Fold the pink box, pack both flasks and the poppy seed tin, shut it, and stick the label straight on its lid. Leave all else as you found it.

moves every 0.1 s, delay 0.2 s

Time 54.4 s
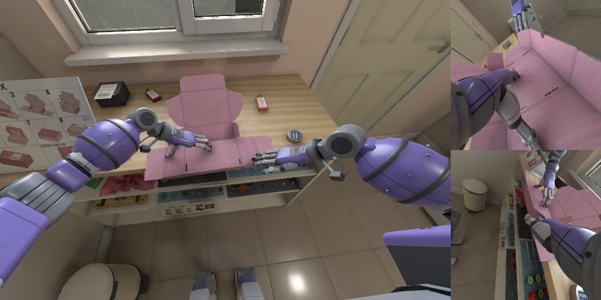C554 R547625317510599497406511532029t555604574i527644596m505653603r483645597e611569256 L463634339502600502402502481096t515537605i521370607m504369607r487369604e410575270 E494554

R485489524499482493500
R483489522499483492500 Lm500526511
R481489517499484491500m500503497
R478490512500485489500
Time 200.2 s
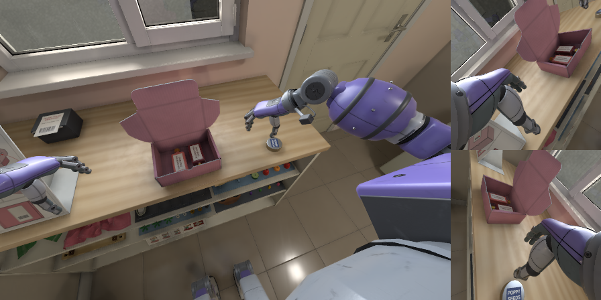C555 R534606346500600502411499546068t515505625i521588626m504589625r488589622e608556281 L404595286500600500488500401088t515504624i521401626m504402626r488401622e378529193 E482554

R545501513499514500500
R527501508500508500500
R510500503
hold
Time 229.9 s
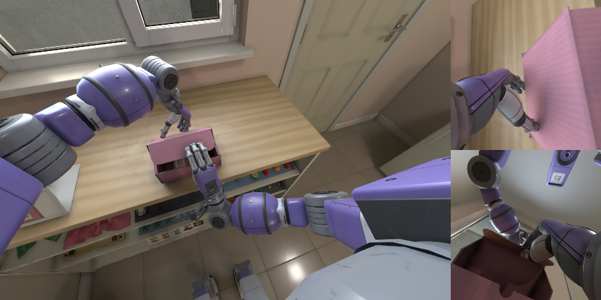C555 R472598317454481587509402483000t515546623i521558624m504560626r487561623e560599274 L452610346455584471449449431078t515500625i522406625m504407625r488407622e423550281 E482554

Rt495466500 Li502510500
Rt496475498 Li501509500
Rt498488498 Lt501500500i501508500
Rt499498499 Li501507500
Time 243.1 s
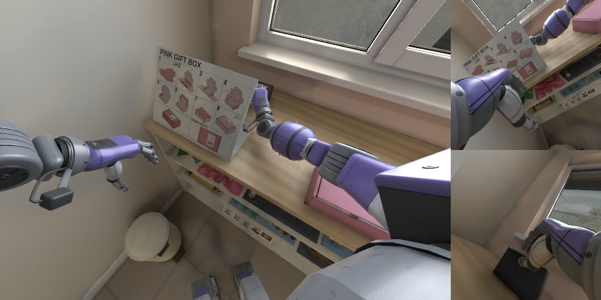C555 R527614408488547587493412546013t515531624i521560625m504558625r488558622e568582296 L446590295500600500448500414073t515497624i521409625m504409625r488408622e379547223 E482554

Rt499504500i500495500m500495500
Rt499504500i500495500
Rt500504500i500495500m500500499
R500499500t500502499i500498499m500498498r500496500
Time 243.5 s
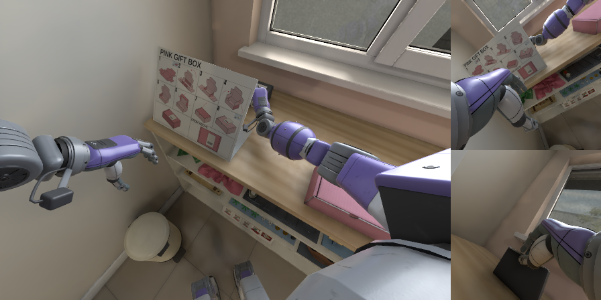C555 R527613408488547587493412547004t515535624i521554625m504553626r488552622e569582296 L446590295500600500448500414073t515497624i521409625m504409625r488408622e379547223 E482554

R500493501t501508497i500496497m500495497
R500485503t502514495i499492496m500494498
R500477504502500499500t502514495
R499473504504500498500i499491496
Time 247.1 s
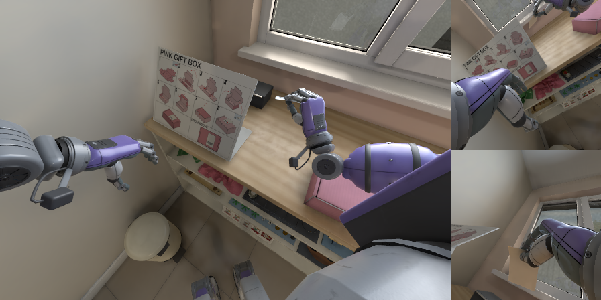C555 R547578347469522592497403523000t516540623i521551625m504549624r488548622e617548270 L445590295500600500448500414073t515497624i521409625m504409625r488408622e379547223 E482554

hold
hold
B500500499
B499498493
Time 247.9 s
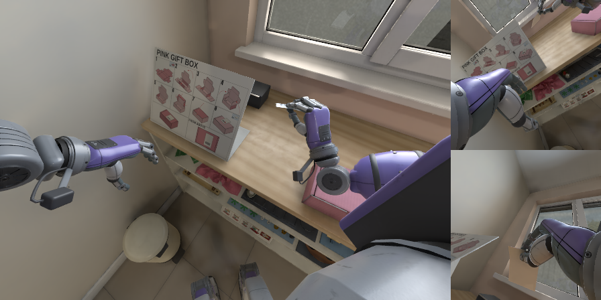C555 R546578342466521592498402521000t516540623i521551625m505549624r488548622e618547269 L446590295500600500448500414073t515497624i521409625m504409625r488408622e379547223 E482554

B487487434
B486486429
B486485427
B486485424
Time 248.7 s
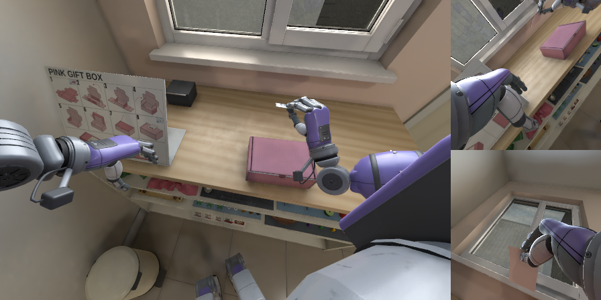C555 R546578342466521592498402521000t516540623i521551625m506549624r488548622e619547266 L445590295500600500448500414073t515497624i521409625m504409625r488408622e380547225 E482554

R499500500 B492491457
B494493469
B497496483
hold
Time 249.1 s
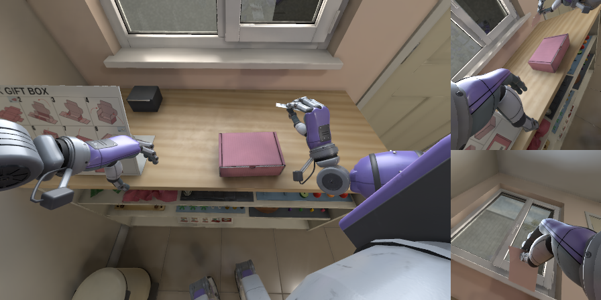C555 R546578342466521592498402521000t516540623i521551625m506549624r488548622e618547268 L445590295499600500448500414073t515497624i521409625m504409625r488408622e379547224 E482554

hold
hold
Rt502511497m499491495
hold
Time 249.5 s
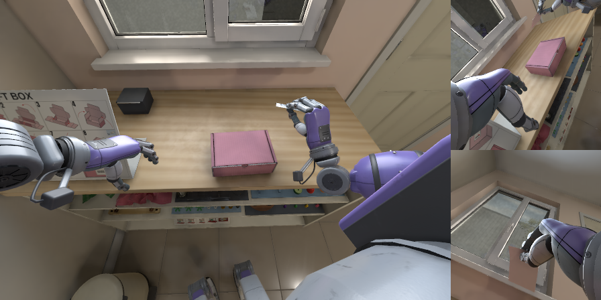C555 R546578342466521592498402521000t516540623i521551625m506549624r488548622e617547269 L446590295500600500448500414073t515497624i521409625m504409625r488408622e379547223 E482554

hold
hold
R489504498500496500500 L512504517500506500500t500496500i500502500m500502500r500502500
R479508496500493500500 L524509534500512500500t500491500i500507500m500508500r500507500
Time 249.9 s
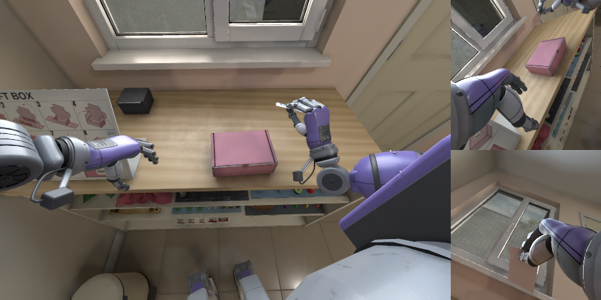C555 R546578342466521592498402521000t517539624i521551625m508548624r488548622e617547269 L445590295500600500448500414073t515497624i521409625m504409625r488408622e379547223 E482554

R476510497500491500500 L529511542500515500500t500487500i500512500m500512500r500511500
R476509497500491500500 L528510541500515500500t500487500i500511500m500512500r500512500
R475509495500491500500t501512495i499494498 L528510538500515500500t500489500i500512500m500512500r500512500
R475509494500491500500 L529509539501515500500t500491500i500512500m500512500r500512500
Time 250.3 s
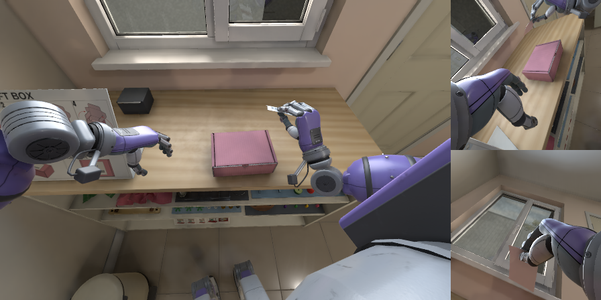C555 R538581340457520588496402521000t517539624i521551625m508548624r488548622e615555268 L455594309500600500434500425053t515487624i521419626m504419625r488417622e386554242 E482554

R476508496500491500500 L528510539501514500500t500491500i500507500m500505500r500510500
R475509496499491500500 L529510541500515499500t500498500i500506500m500506500r500505500
R476509496499491500500 L528510540500515499500t500498500m500503500r500503500
R477509496500491499500 L526509537501514500500t500498499i500503499m500502499
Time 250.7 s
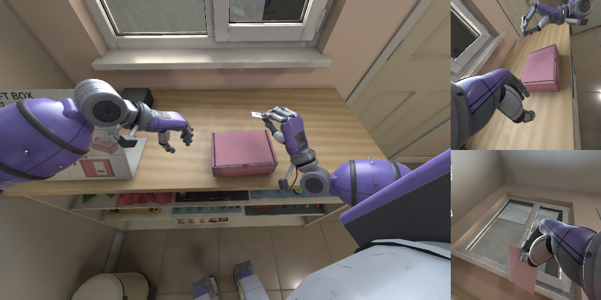C555 R526585338446520582494402520000t517539623i521551625m508547623r488548622e612562269 L467598326500600500419500441030t515475624i521431626m504430626r488431622e400558261 E482554

R486505498 L516506523501508500500t501486497i500508498m500504499
R495502499500498500500 Lt499500500i500501500m500501500
Lt500494499i500504500m500503500
Lt499505502i500496501m500499501
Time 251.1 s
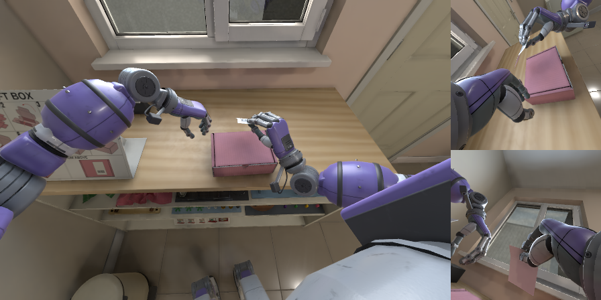C555 R518588336439521576491402520000t517539623i521551625m508547623r488548622e609566269 L476601339500600499411500455018t516468623i521437624m504435625r488433622e411558270 E482554

L500500500t500503501m500499500
Lm500498500
L500500501
R500499501
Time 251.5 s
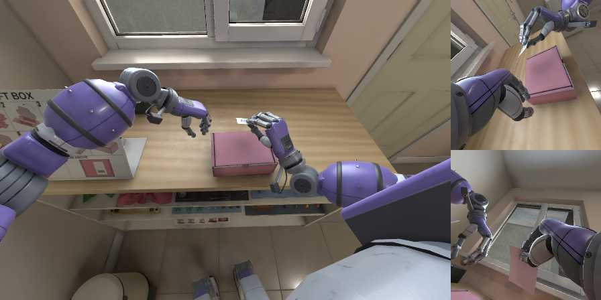C555 R518588336438521576491402520000t517539623i521551625m508547623r488548622e609566269 L476601339500600500411500455023t515472624i521434625m504434625r488433622e411558270 E482554

Rm497493496
hold
Rt502512496m498494497
Rm501498499
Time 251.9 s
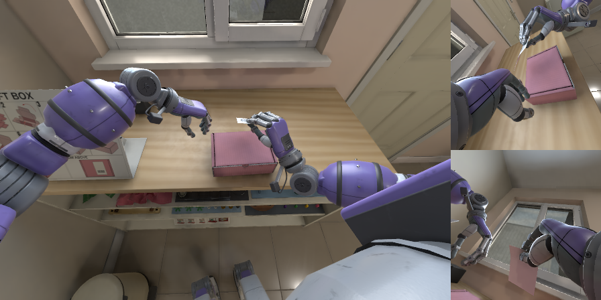C555 R518588337438521576491402520000t516539623i521552625m505547623r488548622e609566270 L476601339500600500411500455024t515473624i521434625m504433625r488433622e411558271 E482554

R501504498t502513496i499492497
R501511496
R501516495t502512496m501494497
R501518494
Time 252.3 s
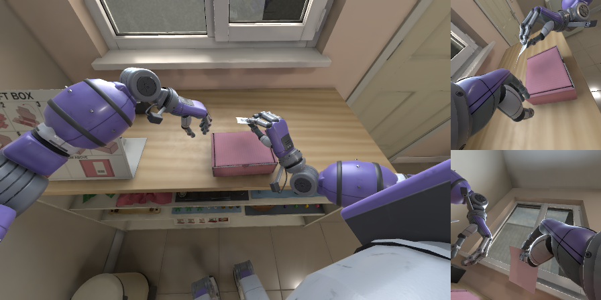C555 R518589336438521576491402520000t516540623i521552625m504548624r488547622e609567269 L476601339500600500411500455024t515473624i521434625m504433625r488433622e411558271 E482554

R501518494499500500500
R501517493498500500500
R500515492497500500500
R500514490496500500500
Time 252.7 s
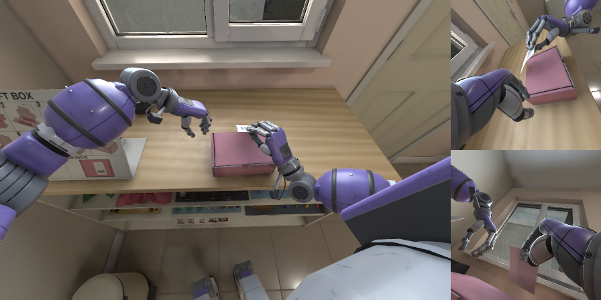C555 R519597334438522576491403521000t516540624i521552625m504548624r488547622e607571267 L476601339500600500411500455024t515473624i521434625m504433625r488433622e411558271 E482554

R501514490494500499500
R501515490493501499500
R501515491492501500500
R500516493492500500500
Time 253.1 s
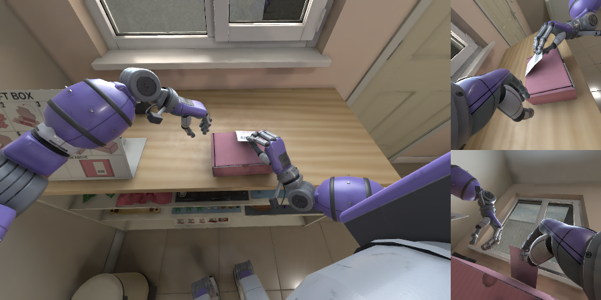C555 R519603330439527574491404528000t516540624i521552625m505548624r488547622e608572265 L476601339500600500411500455024t515473624i521434625m504433625r488433622e411558271 E482554

R500512495495500500500
R500506498t501512496i500491497m500493496
R500501500499500500500
hold
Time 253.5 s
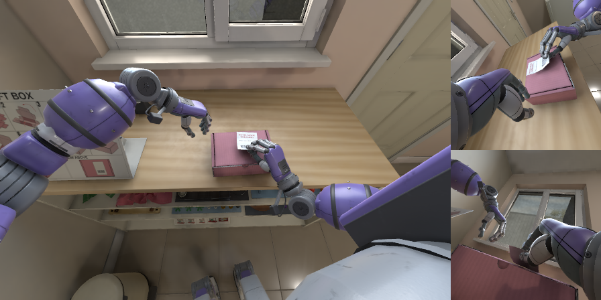C555 R519609327439534572491407536000t516540624i521552625m504548624r488547622e607573264 L476601339500600500411500455024t515473624i521434625m504433625r488433622e411558271 E482554

Ri499492497m501495497
R500500500500499499500
R501500499500496499500
R502500499500494500500
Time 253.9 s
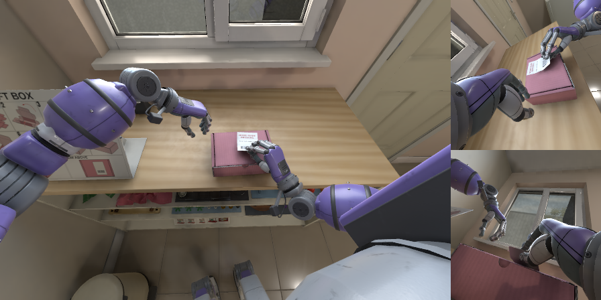C555 R519609327439535571491408537000t516539624i522551626m504548624r488547622e608572264 L476601339500600500411500455024t515473624i521434625m504433625r488433622e411558271 E482554

R502500500500494500500
R502500499500495500500
hold
Rt500513496m501493497
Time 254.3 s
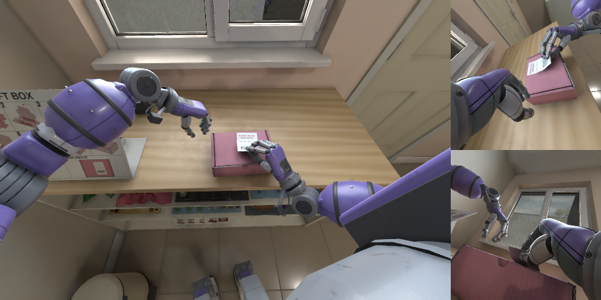C555 R520609326434535566487408536000t516539624i522551626m504548624r488547622e609569266 L476601339500600500411500455024t515473624i521434625m504433625r488433622e411558270 E482554

hold
hold
R501500500500498500500
R501500499500496500500
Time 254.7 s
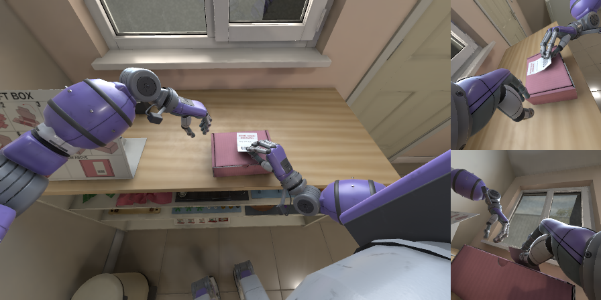C555 R520609326433535565487408536000t516539624i522551626m504547625r488547622e609569266 L476601339500600500411500455024t515473624i521434625m504433625r488433622e411558271 E482554

R501500499500495500500
R502500499500495500500
hold
hold
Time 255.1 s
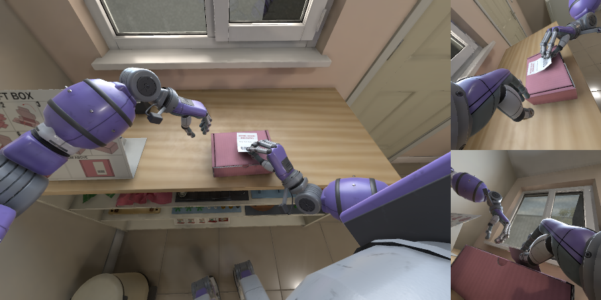C555 R520609326429535562485408535000t516539624i522551626m504547625r488547622e609568267 L476601339500600500411500455024t515473624i521434625m504433625r488433622e411558270 E482554

R500500499500499500500
hold
hold
R500493503502500501500t500514495m501493496
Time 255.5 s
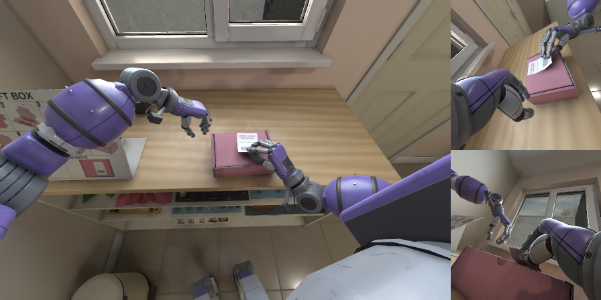C555 R520609326428535560484408535000t516539624i521551626m504547625r488547622e609567267 L476601339500600500411500455024t515473624i521434625m504433625r488433622e411558270 E482554

R500488506503500501500
R499486509503500500500
R499487510503500500500
R499489510503500500500t499514495m499492495
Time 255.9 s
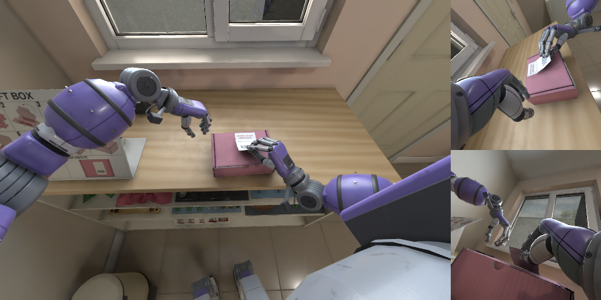C555 R520606327428533561485406532000t516539624i521551626m506547625r488547622e610566268 L476601339500600500411500455024t515473624i521434625m504433625r488433622e411558271 E482554

R499490509503500501500
R499489509503500501500
R499489509m502495497
R500490507502500500500
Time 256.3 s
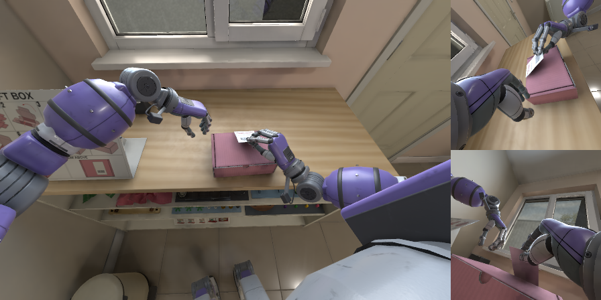C555 R519601332428529563485405528000t516539624i521551626m502546624r488547622e610565270 L476601339500600500411500455024t515473624i521434625m504433625r488433622e411558271 E482554

R500491503
R500490501502500500500
R500490500
R500490500502500500500
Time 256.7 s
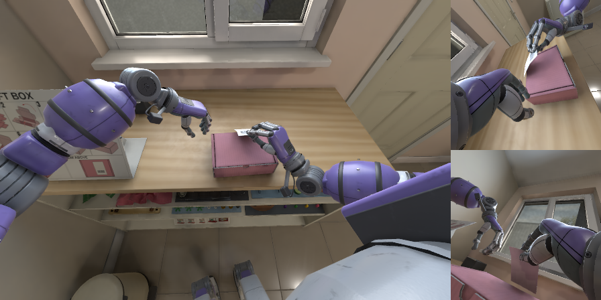C555 R519596334428528563485404525000t516539624i521551626m503547624r488547622e610563271 L476601339500600500411500455024t515473624i521434625m504433625r488433622e411558271 E482554

R500491500m501493496
R500494500
hold
hold
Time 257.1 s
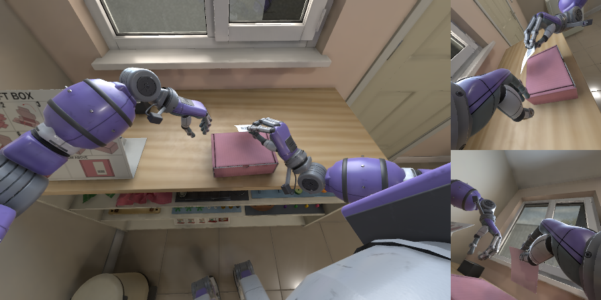C555 R519592334428526564485404523000t516539624i521551626m503547624r488547622e611561271 L476601339500600500411500455024t515473624i521434625m504433625r488433622e411558271 E482554

hold
R501506497
R501512494500499499500
R501514492500499498500
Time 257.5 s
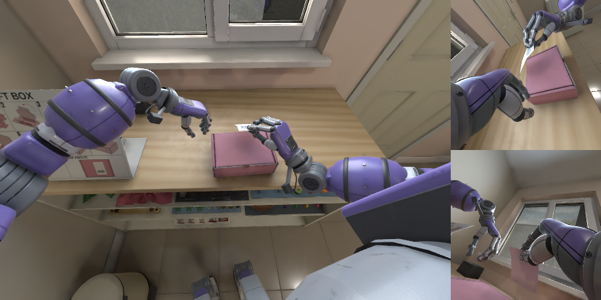C555 R519592334428526564485404523000t516539624i521551626m503547624r488547622e611562271 L476601339500600500411500455024t515473624i521434625m504433625r488433622e411558271 E482554

R502514492500499497500
R502513493
R501513493498500499500
R501513494497500499500t499513495
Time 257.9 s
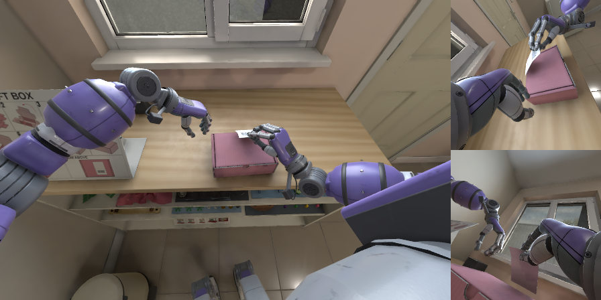C555 R520598331428529563482404523000t516539624i521551626m503547624r488547622e611563270 L476601339500600500411500455024t515473624i521434625m504433625r488433622e411558271 E482554

R501512494496500499500
R500512494496500500500
R500512494495500500500
R500512495495500499500
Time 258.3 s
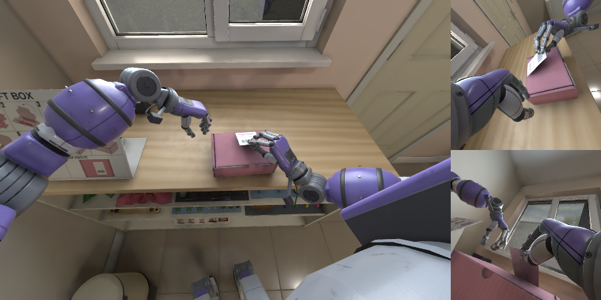C555 R521603328428532562481405526000t515539624i521551626m503547624r488547622e611564269 L476601339500600500411500455024t515473624i521434625m504433625r488433622e411558271 E482554

R501511495495500499500
R501507497497500500500
hold
hold
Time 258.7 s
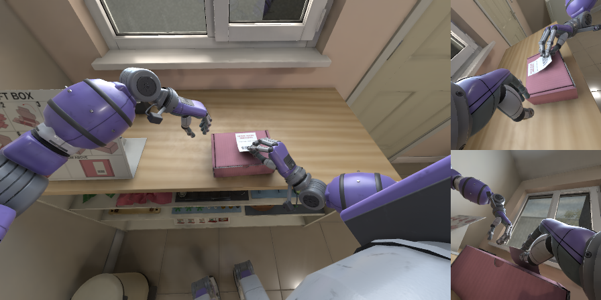C555 R521609326428537559480408534000t515539624i521551626m503547624r488547622e610566268 L476601339500600500411500455024t515473624i521434625m504433625r488433622e411558271 E482554

hold
Rt498514495m502493496
hold
R499500499
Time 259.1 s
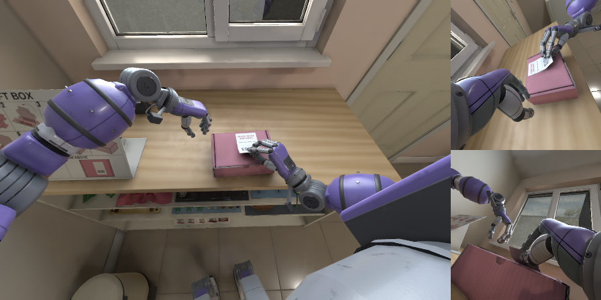C555 R521609326428537559481408534000t515539624i521551626m503547624r488547622e610566268 L476601339500600500411500455024t515473624i521434625m504433625r488433622e411558271 E482554

hold
hold
hold
L519501502501501500500e510497508
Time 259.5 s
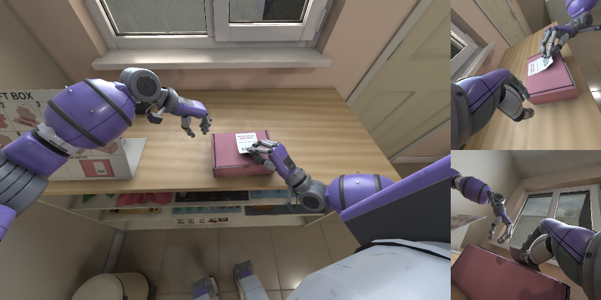C555 R521609326428537559481408534000t515539624i521551626m502547624r488547622e610566268 L476601339500600500411500455024t515473624i521434625m504433625r488433622e411558270 E482554

L539503504501502501500
Ri499491496m503492495 L548504504502502501500
L546505503502501501500
L545505503502502500500
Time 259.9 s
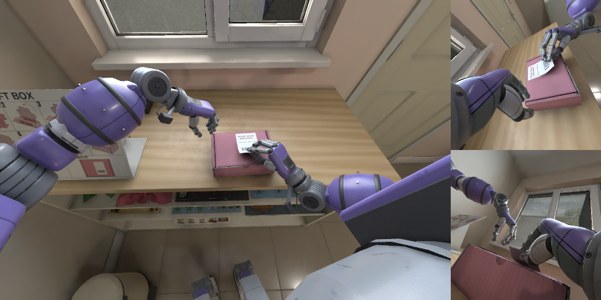C555 R520609326428537559481408534000t515539624i521551626m503547624r488547622e610566268 L487602340499600501410500457024t515473624i521434625m504433625r488433622e419558276 E482554

Ri499493497m497493496 L545504504501502500500
L545504504501502501500
L545505504502502501500
L533508502e526499507
